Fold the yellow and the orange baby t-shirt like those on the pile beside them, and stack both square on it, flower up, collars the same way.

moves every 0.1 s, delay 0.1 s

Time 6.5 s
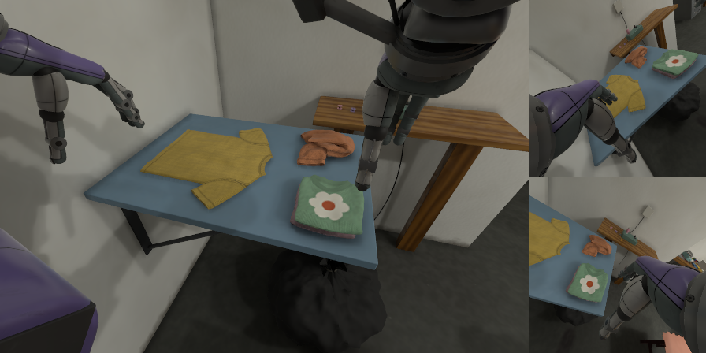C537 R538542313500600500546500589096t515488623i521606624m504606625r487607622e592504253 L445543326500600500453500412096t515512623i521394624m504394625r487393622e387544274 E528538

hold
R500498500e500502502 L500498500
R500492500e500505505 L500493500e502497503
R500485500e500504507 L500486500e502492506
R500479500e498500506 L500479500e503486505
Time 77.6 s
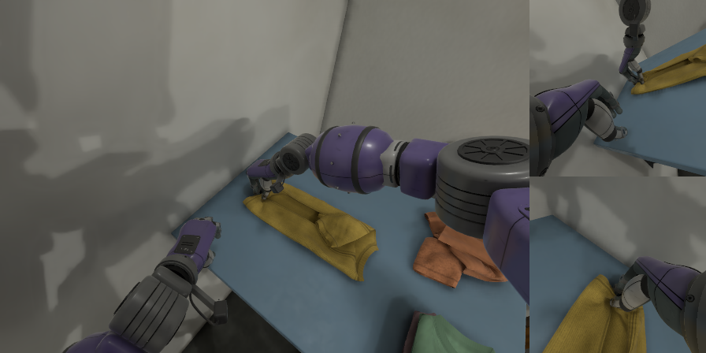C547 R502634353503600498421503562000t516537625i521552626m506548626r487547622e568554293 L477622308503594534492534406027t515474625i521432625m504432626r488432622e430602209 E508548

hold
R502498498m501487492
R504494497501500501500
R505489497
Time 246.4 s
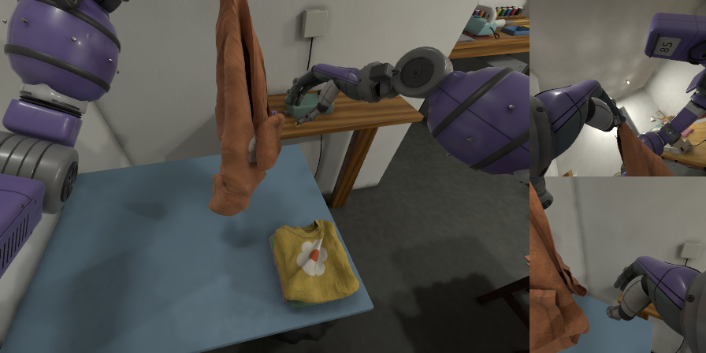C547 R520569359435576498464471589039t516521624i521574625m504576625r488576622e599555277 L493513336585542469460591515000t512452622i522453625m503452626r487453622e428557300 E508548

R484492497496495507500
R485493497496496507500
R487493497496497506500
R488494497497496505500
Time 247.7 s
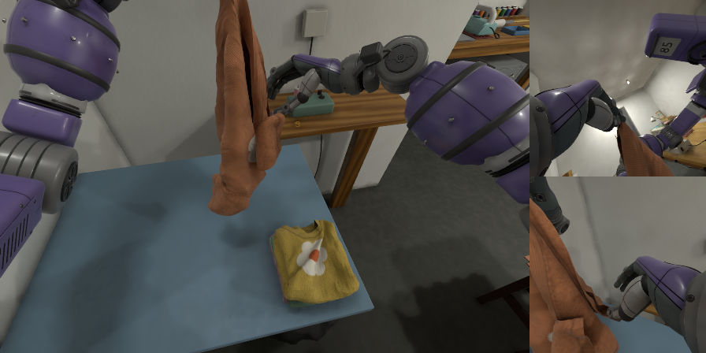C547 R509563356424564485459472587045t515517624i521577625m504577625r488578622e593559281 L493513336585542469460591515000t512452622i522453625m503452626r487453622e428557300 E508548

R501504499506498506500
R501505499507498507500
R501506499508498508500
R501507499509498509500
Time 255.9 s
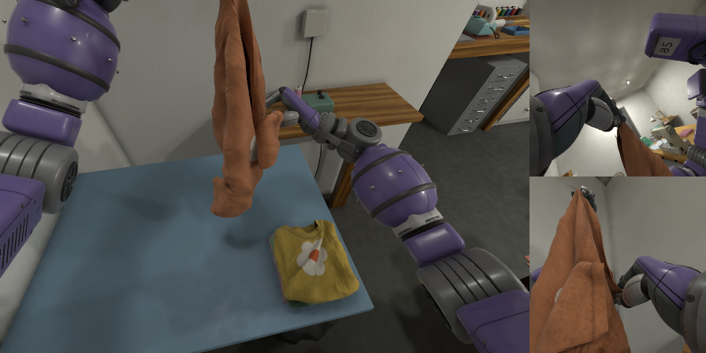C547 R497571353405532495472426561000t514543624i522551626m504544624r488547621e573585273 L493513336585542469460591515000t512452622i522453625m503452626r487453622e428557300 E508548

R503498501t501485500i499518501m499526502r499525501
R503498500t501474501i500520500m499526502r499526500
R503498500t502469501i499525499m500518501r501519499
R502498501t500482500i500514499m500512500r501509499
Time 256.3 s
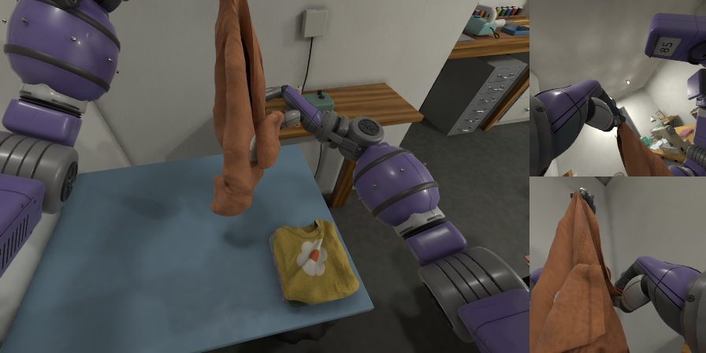C547 R498570353405532495472426561026t515527625i521567626m504569626r486572622e573585273 L493513336585542469460591515000t512452622i522453625m503452626r487453622e428557300 E508548

R502499501t500495499m500506499
R503499501500499500500i500500499
R506498502498498498500i500499500
R508497503496497496500
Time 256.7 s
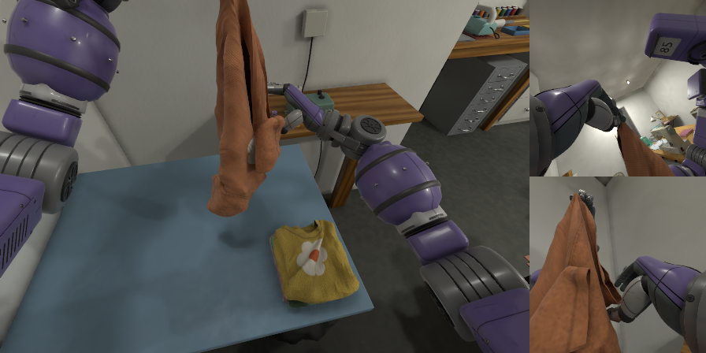C547 R500570353405532494471426561045t515516624i521577625m504576625r487577621e574583274 L493513336585542469460591515000t512452622i522453625m503452626r487453622e428557300 E508548

R511497503495497494500
R513498503494496493500
R514497503492495493500
R514496503491494492500
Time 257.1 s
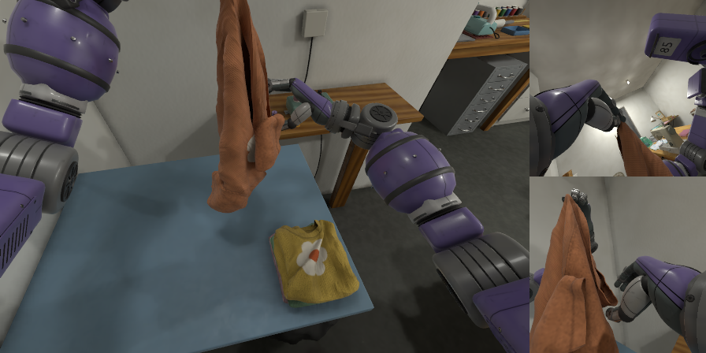C547 R504569354409539486462434565045t515517624i521577625m504576625r487577621e578577278 L493513336585542469460591515000t512452622i522453625m503452626r487453622e428557301 E508548

R513496503491493491500
R512496503491493490500
R511496502490493489500
R510496500490493488500
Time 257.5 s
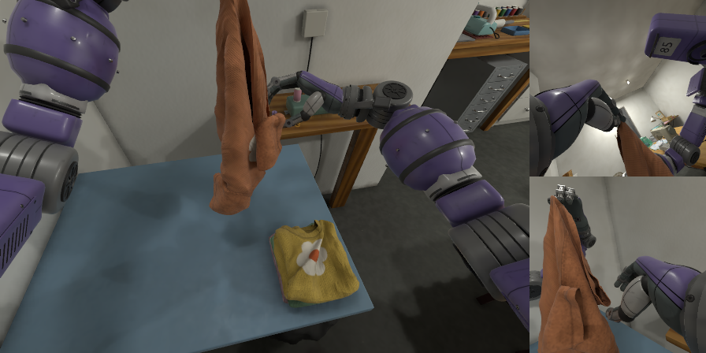C547 R510568355417548472448449568045t515517624i521576625m504576625r487577621e580567284 L493513336585542469460591515000t512452622i522453625m503452626r487453622e428557300 E508548

R508496498491494488500
R507496496492494488500
R507496494492494487500
R506496492492494487500
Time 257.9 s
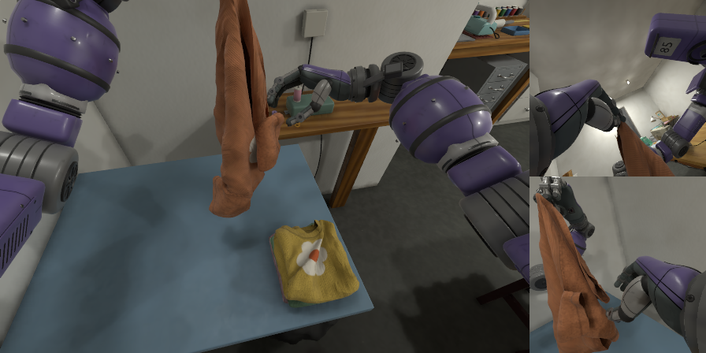C547 R514567354427556460436466569045t515517624i521576625m504576625r487577621e580560287 L493513336585542469460591515000t512452622i522453625m503452626r487453622e428557300 E508548

R505497490492494488500
R503498489493495489500
R502498489494495490500e502486504
R501497490495496491500e502487503
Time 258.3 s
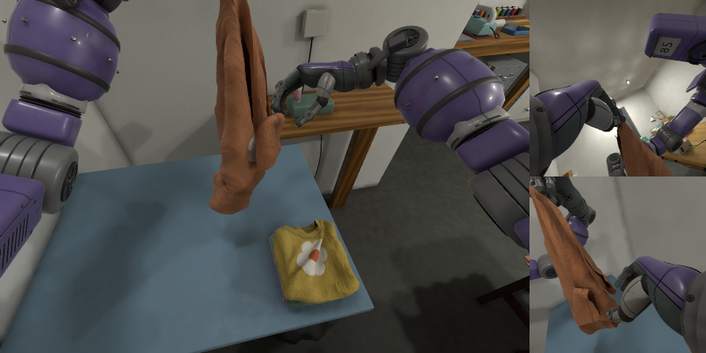C547 R516566349442562448426486566045t515517624i521576625m504576625r487577621e580553289 L493513336585542469460591515000t512452622i522453625m503452626r487453622e428557300 E508548

R500498491495496493500e499489503
R500499493496497494500
R500500496
R500500498
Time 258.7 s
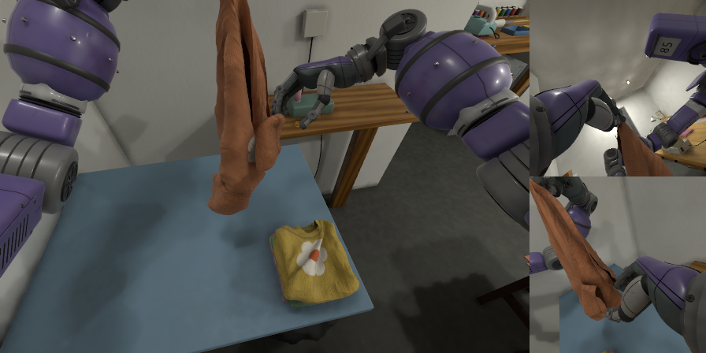C547 R517565345452564440422500562045t515517624i521576625m504576625r487577621e580548291 L493513336585542469460591515000t512452622i522453625m503452626r487453622e428557300 E508548

hold
hold
hold
hold
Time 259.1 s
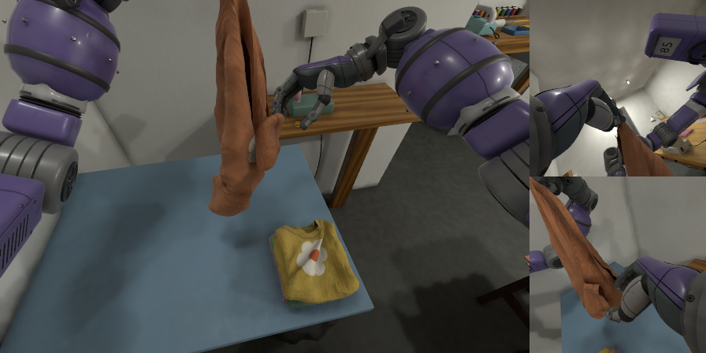C547 R517565345452564440422500562045t515517624i521576625m504576625r487577621e581548290 L493513336585542469460591515000t512452622i522453625m503452626r487453622e428557301 E508548

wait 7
R497502499
R494504497
R492506495
R491507494
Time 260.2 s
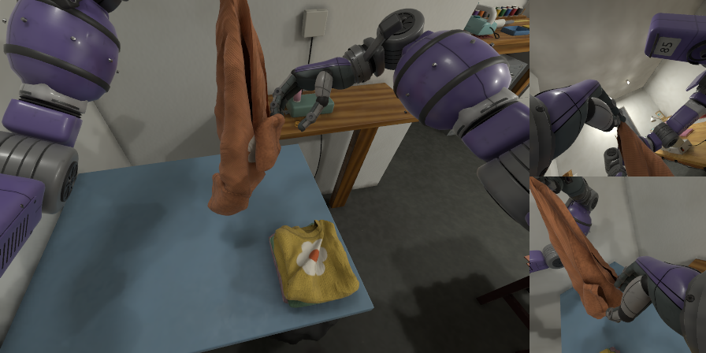C547 R515566344452564440421500562045t515517624i521576625m504576625r487577621e581549290 L493513336585542469460591515000t512452622i522453625m503452626r487453622e428557300 E508548

R491508492
R490510492
R491511491
R491510491
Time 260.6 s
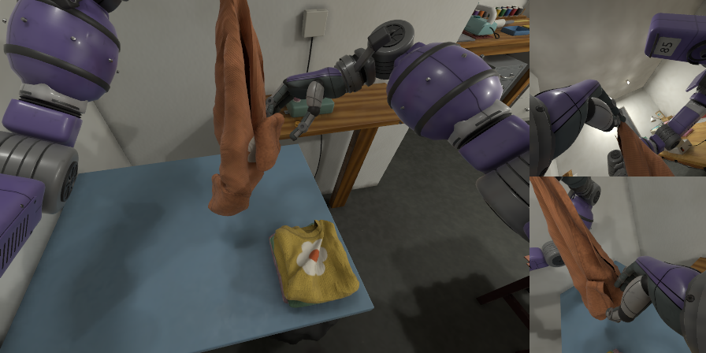C547 R511570341452564440421500562045t515517624i521576625m504576625r487577621e582553288 L493513336585542469460591515000t512452622i522453625m503452626r487453622e428557301 E508548

R493510491
R493509491
R495508492
R496506494
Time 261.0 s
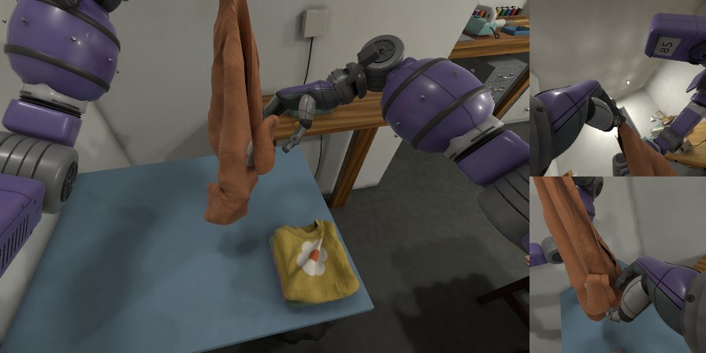C547 R508574337452564440421500562045t515517624i521576625m504576625r487577621e584557287 L493513336585542469460591515000t512452622i522453625m503452626r487453622e428557301 E508548

R498503497
hold
hold
hold
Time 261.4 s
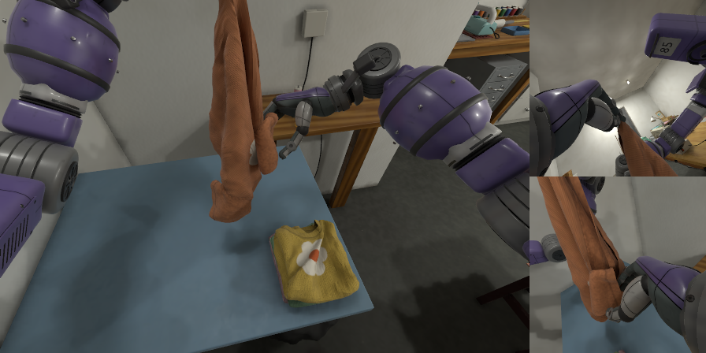C547 R508575336452564440422500562045t515517624i521576625m504576625r487577621e584557286 L493513336585542469460591515000t512452622i522453625m503452626r487453622e428557300 E508548

hold
hold
hold
Rt500503500i500496500m500497500r500497500
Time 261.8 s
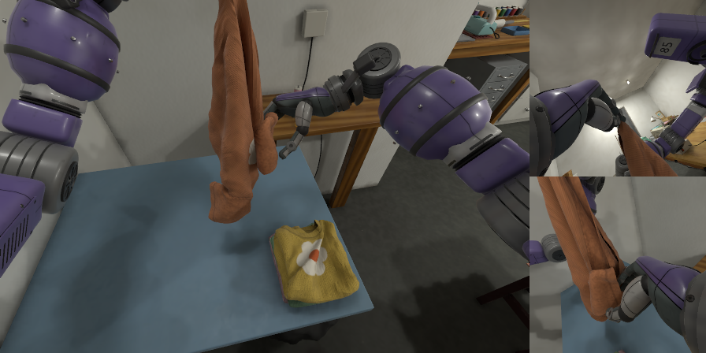C547 R508575336452564440422500562045t515517624i521576625m504576625r487577621e584557286 L493513336585542469460591515000t512452622i522453625m503452626r487453622e428557301 E508548

Rt500505500i500495500m500495500r500495500
R501500499i500495500
Rt499504500i500495500m500495500r500495500
Rt499503500i500495500m500495500r500495500
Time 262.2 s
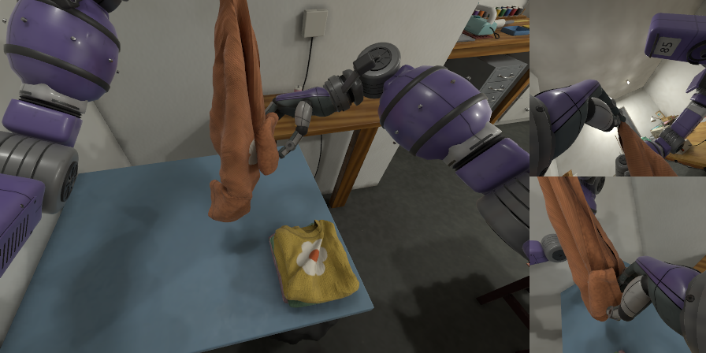C547 R508575335452564440421500562035t516521624i521571625m504572625r487573621e584558286 L493513336585542469460591515000t512452622i522453625m503452626r487453622e428557300 E508548

Rt500503500i500495500m500495500r500495500
Rt500503500i500495500m500495500r500495500
Rt500504500i500495500m500495500r500495500
Ri500495500m500495500r500495500
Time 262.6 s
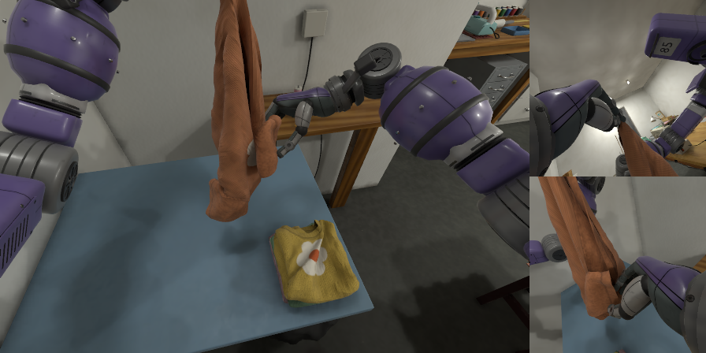C547 R508575335452564440422500562026t515524624i521565626m504566625r487566621e584558286 L493513336585542469460591515000t512452622i522453625m503452626r487453622e428557300 E508548

Rt500504500i500494500m500495500r500495500
Rt500504500i500494500m500495500r500495500
Rt500504500i500494500m500495500r500495500
Rt500504500i500494500m500495500r500495500
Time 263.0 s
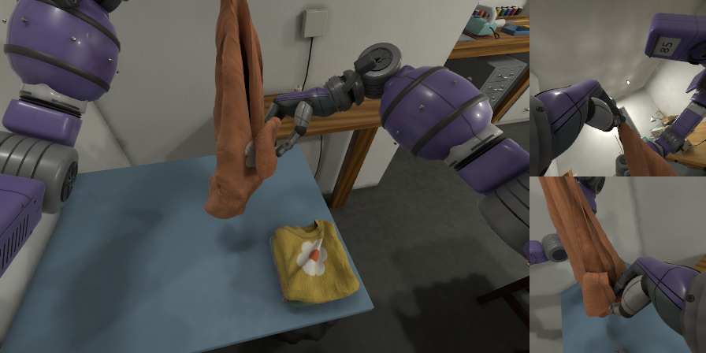C547 R508575335452564440422500562015t515529624i521558626m504559625r487560622e584558286 L493513336585542469460591515000t512452622i522453625m503452626r487453622e428557300 E508548

Rt500504500i500494500m500495500r500495500
Rt500504500i500494499m500495500r500495500
Rt500505500i500493499m500495500r500495500
Rt500505500m500495500r500495500
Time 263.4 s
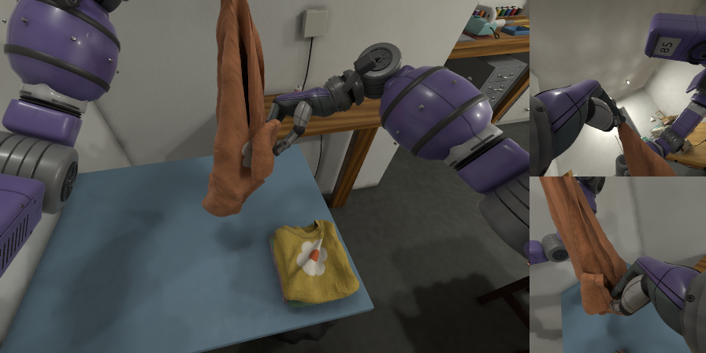C547 R508575335452564440421500562004t515533624i521551625m504553625r487554622e584558286 L493513336585542469460591515000t512452622i522453625m503452626r487453622e428557301 E508548

Rt500505500m500495500r500495500
Rt500505500m500495500r500495500
Rt500506500
Rt500507500i500497499
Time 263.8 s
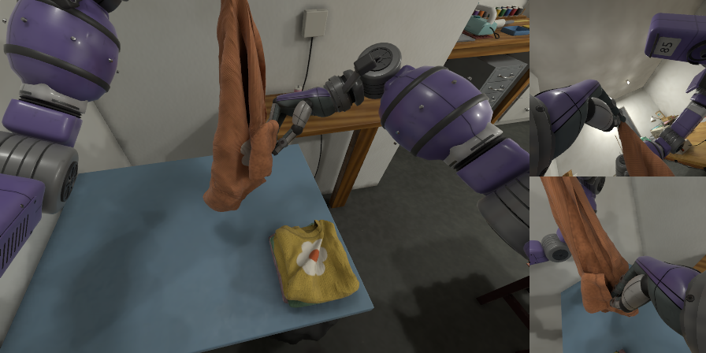C547 R508575335452564440421500562000t515537625i521550625m504547626r487548622e584558286 L493513336585542469460591515000t512452622i522453625m503452626r487453622e428557301 E508548

Rt500508499
Rt500509499
Rt502513496i499493498m500497498
Rt504529487i497484493m501492495
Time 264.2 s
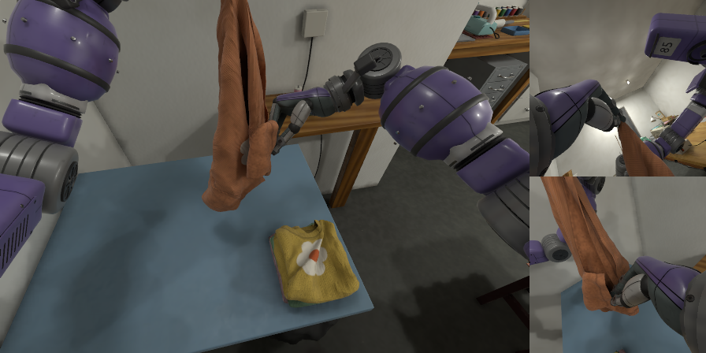C547 R508575335452564440421500562000t514540626i522550626m504548626r487547622e584558286 L493513336585542469460591515000t512452622i522453625m503452626r487453622e428557301 E508548

Rt507542475i496475487m501487492
Rt507543473i495475486m501485491
Rt507539474i495478487
Rt508538475i496478487
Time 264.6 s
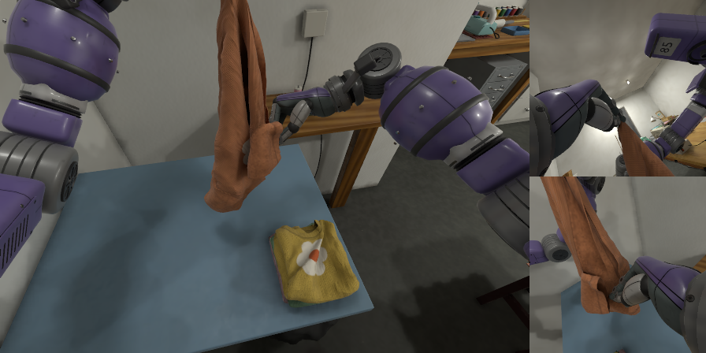C547 R508575335452564440421500562000t513548623i521545624m504549626r487547622e584558286 L493513336585542469460591515000t512452622i522453625m503452626r487453622e428557301 E508548

R500501499
R501501499
Rm502485491
hold
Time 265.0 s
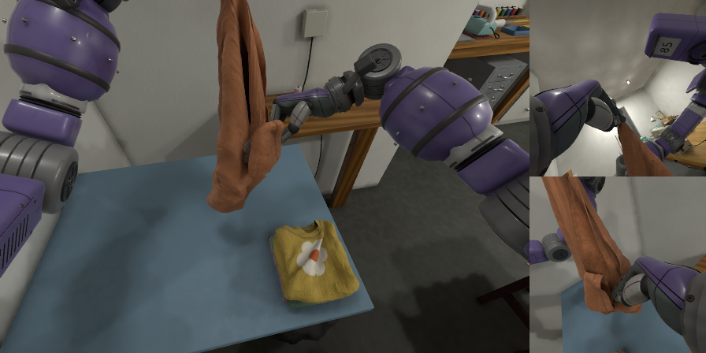C547 R508575335452564440421500562000t512548623i521545624m503549626r487547622e585558286 L493513336585542469460591515000t512452622i522453625m503452626r487453622e428557301 E508548

R501500499
hold
hold
R501500499
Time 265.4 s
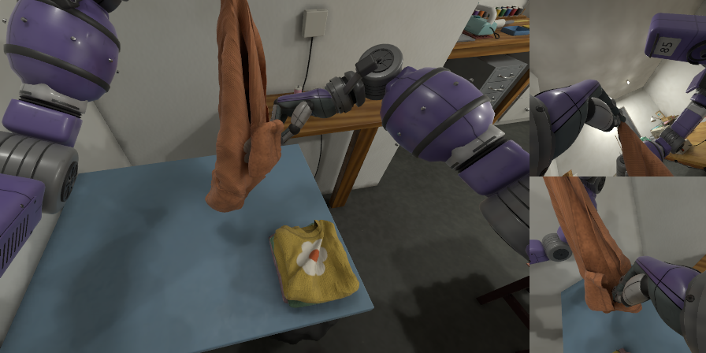C547 R508575335452564440421500562000t512548623i521545624m503549626r487547622e585558286 L493513336585542469460591515000t512452622i522453625m503452626r487453622e428557301 E508548

hold
hold
hold
R501500499
hold
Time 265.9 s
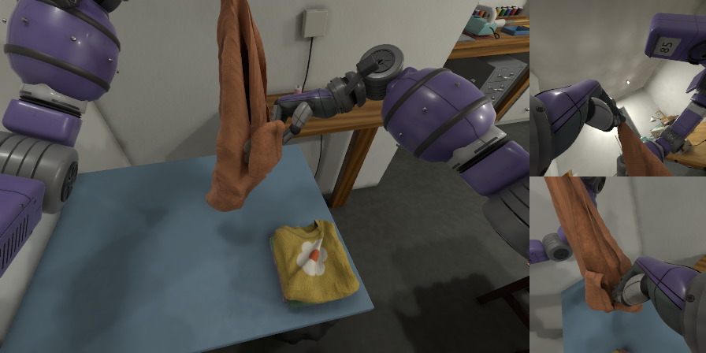C547 R509575334452564440421500562000t512548623i521545624m503549626r487547622e585558285 L493513336585542469460591515000t512452622i522453625m503452626r487453622e428557300 E508548

hold
hold
hold
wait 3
R500497503t508535477i497480488m502486491r500501500
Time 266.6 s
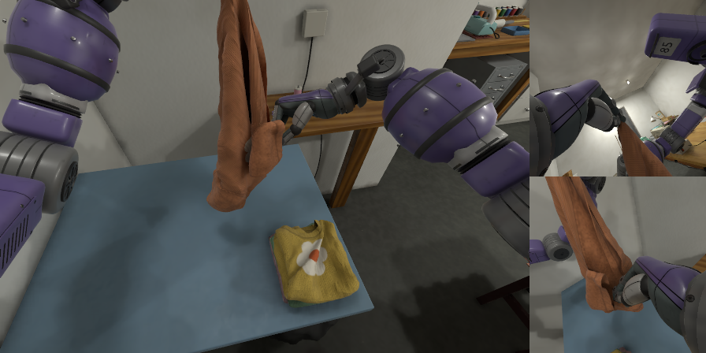C547 R509575334452564440421500562000t512548623i521545624m503549626r487547622e586558285 L493513336585542469460591515000t512452622i522453625m503452626r487453622e428557301 E508548

R501493505t506518490i499494497m501498496r499510501
R502490506t503487501i501515502m500516499r499522501
R503491507t503471502i501526501m499523499r500524501
R503491508i500523501m500518500r501516500
